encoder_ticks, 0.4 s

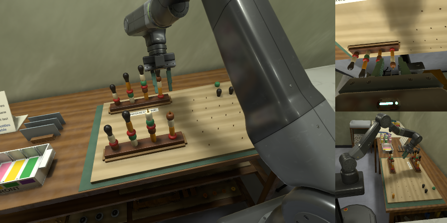R joints -16 53 54 12 101 22, 582 132 190, -50 6 -86, -11 -99 -1, 40. Torso joints 472. Base. Camera 16 243 533, 77 -16 -61, -27 -96 -9
1863,2651,2661,2179,3197,2295,40,472,0,0,2048

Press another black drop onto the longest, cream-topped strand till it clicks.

1961,2705,2610,2128,3209,2199,40,472,0,0,2048
